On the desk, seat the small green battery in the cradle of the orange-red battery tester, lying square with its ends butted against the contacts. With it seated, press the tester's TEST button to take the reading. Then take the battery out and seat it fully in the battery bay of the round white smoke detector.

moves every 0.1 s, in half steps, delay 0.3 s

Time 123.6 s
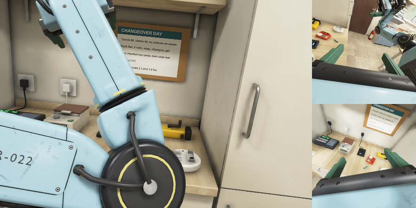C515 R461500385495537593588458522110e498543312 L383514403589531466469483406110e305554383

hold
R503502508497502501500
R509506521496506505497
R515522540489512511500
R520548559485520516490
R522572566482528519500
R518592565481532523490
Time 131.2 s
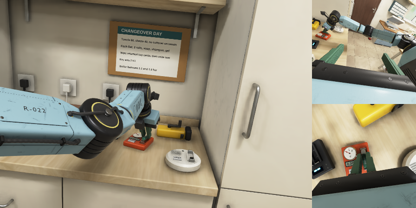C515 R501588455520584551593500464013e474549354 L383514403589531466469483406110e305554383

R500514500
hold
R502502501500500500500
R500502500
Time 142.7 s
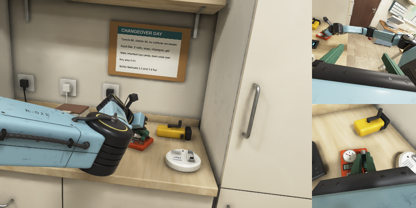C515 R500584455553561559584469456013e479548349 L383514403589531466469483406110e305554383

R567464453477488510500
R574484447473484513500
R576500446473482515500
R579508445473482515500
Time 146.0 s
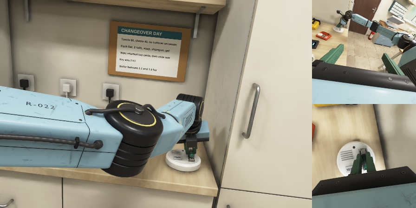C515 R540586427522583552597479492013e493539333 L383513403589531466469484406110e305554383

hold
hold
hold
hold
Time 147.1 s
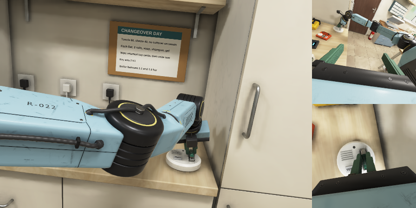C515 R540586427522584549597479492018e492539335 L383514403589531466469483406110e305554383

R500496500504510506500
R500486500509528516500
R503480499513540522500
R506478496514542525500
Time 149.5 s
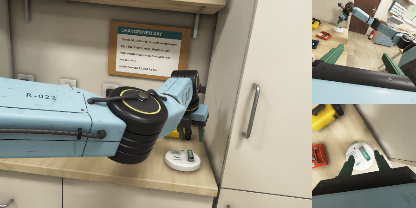C515 R537570422528589535589489455070e493532334 L383514403589531466469483406110e305554383

R499498497498500499500
R499500502
hold
hold
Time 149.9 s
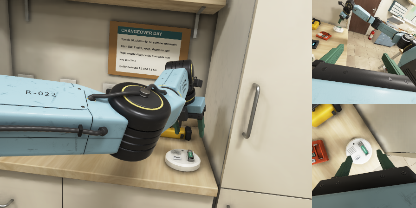C515 R535568419530590531588487454070e494531333 L383514403589531466469483406110e305554383

hold
hold
hold
hold
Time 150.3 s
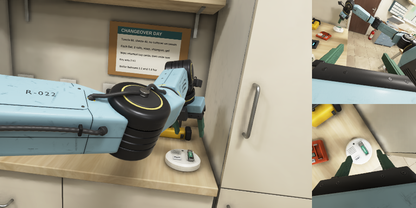C515 R535568419530590531588487454070e494531334 L383514403589531466469483406110e305554383

hold
hold
hold
hold
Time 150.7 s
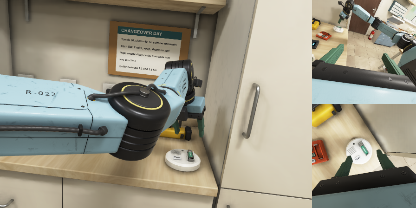C515 R535568420530590531588487454070e494531334 L383514403589531466469483406110e305554383

hold
hold
hold
hold
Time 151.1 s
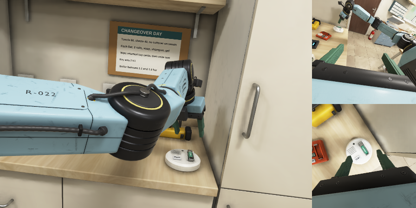C515 R535568420530590531588487454070e494531334 L383514403589531466469483406110e305554383

done
